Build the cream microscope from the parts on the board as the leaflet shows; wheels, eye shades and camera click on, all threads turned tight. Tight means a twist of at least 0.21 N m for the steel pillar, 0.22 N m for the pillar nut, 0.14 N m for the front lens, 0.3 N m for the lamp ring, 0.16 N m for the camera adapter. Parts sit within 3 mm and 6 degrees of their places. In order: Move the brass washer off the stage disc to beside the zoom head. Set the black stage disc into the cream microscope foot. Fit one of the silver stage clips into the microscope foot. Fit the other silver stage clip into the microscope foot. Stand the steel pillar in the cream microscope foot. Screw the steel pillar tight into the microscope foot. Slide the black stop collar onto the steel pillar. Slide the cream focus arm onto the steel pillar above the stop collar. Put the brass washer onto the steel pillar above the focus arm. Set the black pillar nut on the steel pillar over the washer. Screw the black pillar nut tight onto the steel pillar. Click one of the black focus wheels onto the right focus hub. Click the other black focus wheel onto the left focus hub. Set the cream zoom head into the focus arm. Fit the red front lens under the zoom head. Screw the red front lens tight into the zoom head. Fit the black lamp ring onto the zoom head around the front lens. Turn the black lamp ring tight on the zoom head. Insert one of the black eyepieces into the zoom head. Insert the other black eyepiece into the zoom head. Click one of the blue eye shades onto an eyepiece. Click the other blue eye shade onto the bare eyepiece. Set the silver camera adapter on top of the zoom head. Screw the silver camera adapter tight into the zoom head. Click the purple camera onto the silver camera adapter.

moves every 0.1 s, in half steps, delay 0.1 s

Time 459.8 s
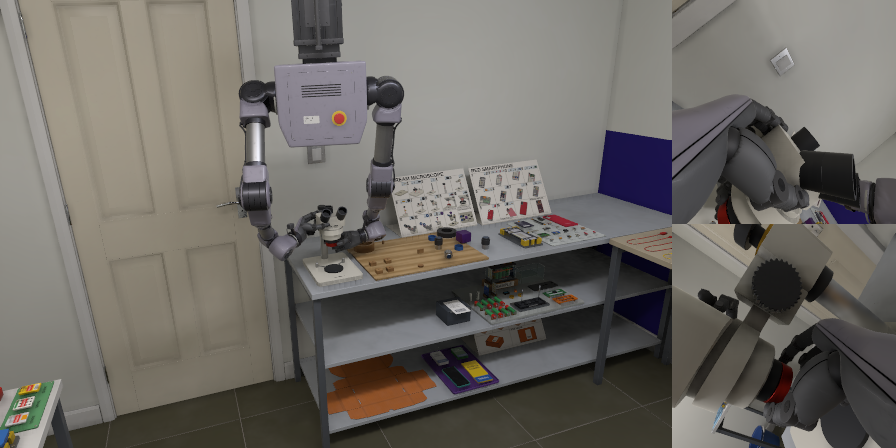C519 R486684713455499410411513544028t515516624i523575626m505545565r488542558l472540552e532620698 L478657710595489529531518407074t515495625i525403626m505409626r488457556l472460551e430606625

Ri499488498 Li502512502m498525496
Rt501511499m500501499l500500499 Li502512502m498525496
Rt501509499i499491499 Li502512502m498525496
R502500500500504500500t501503500i500496500 Li502512502m498525496
R502500500500510500500t500499500i500500499m500499501l500500501 Li502512502m498525496
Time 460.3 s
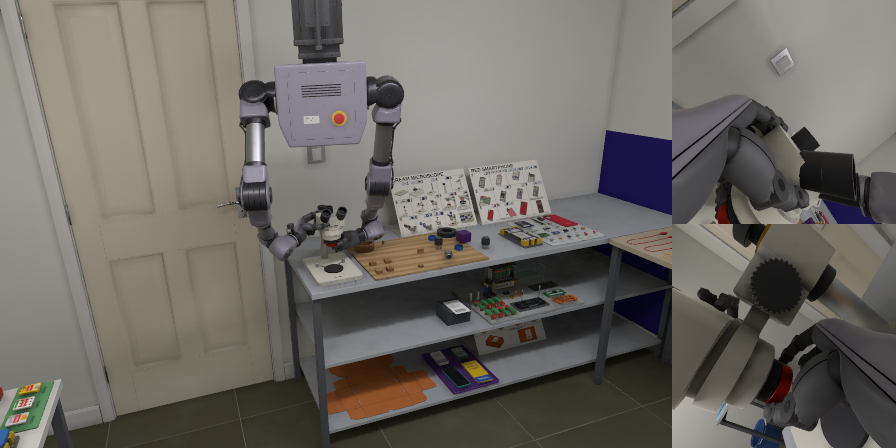C519 R486684713456500410411513543029t515516624i523575626m505545563r488542557l472540551e532620697 L478657710595489529531518407074t515495625i525403626m505409626r488457556l472460551e430606625

R505500497500530500500i500500499l500500501 Li502512502m498525496
R507500493500554500500t500499500i500500499 Li502512502m498525496
R511500486500578502500i500501501 Li502512502m498524496
R511498486500594502500t500498500i500502501 Li502512502m498525496
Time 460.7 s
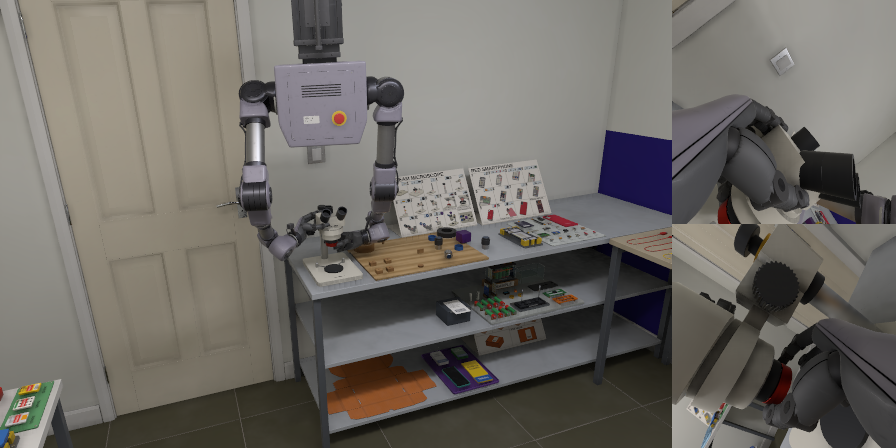C519 R486685713432500427428513568031t515514624i523577625m505544564r488542557l472540552e540622675 L478657710595489529531518407074t515495625i525403626m505409626r488457556l472460551e430606625

R508498481498600502500t500496500i500504501 Li502512502m498525496
R504498482500604502500t500497500i500503500 Li502512502m498525496
R500500482500604502500m500500503r500499503l500499502 Li502512502m498525496
R498500481498602502500m500500506r500499505l500499504 Li502512502m498525496
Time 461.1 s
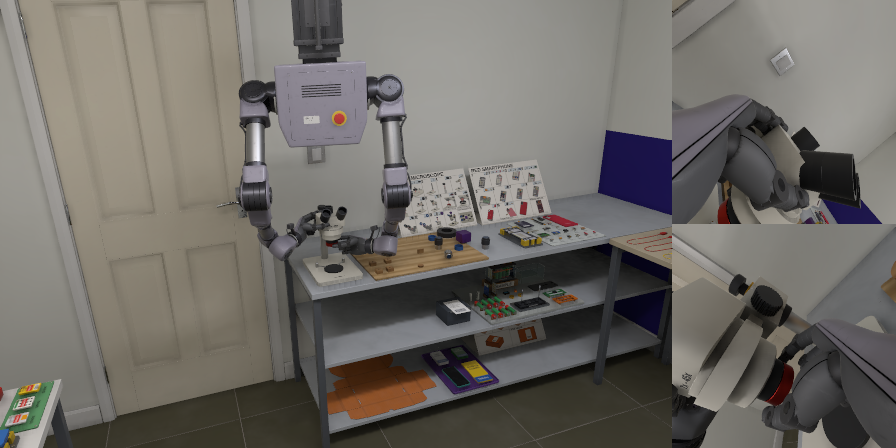C519 R486684712400500492492512599036t515511624i524581626m505544564r488542557l472540552e542616645 L478657710595489529531518407074t515495625i525403626m505409626r488457556l472460551e430606625

R495502483498590502500m500500506r500499505l500499505 Li502512502m498525496
R495504487498574502500m500500506r500499505l500499505 Li502512502m498525496
R497502495498546502500m500500504r500499505l500499504 Li502512502m498525496
Rm500500503 Li502512502m498525496
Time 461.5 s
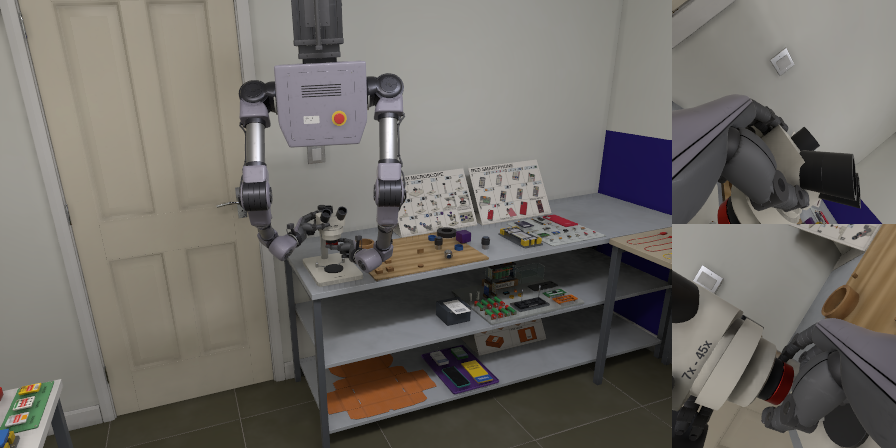C519 R486684711413499550549514586036t515511624i524581626m505544572r489541563l473538557e533612638 L478657710595489529531518407074t515495625i525403626m505409626r488457556l472460551e430606625

Li502512502m498525496
R500500500m500500501 Li502512502m498525496
Rt500501500i500498500 Li502512502m498525496
Rt500505500i499495500 Li502512502m498525496
Li502512502m498525496
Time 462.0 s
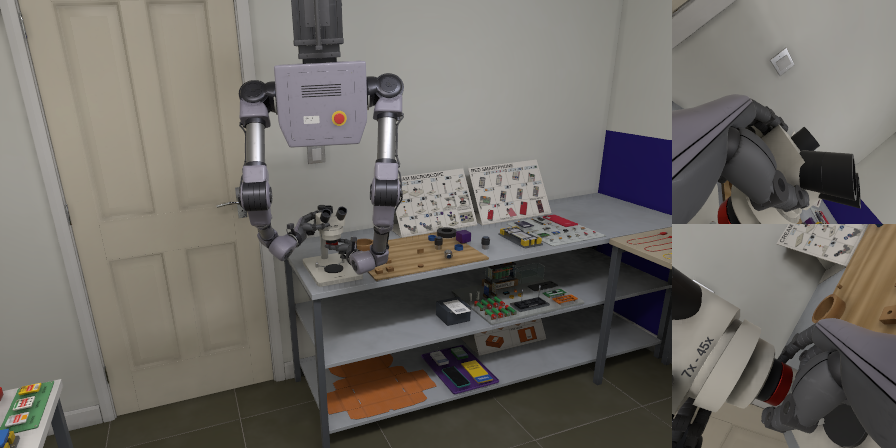C519 R486684711415499553552514584036t515512624i524580626m505544574r489540566l473538559e533612638 L478657710595489529531518407074t515495625i525403626m505409626r488457556l472460551e430606625

R498500502500498498500i499495500 Li502512502m498525496
R498500500500496498500t500504500i500499500 Li502512502m498525496
R500500500500494500500t501509499i499488498m500500499r500500499 Li502512502m498525496
R502500502500486500500t502522496i498476494m500500497r500500497l500500498 Li502512502m498525496
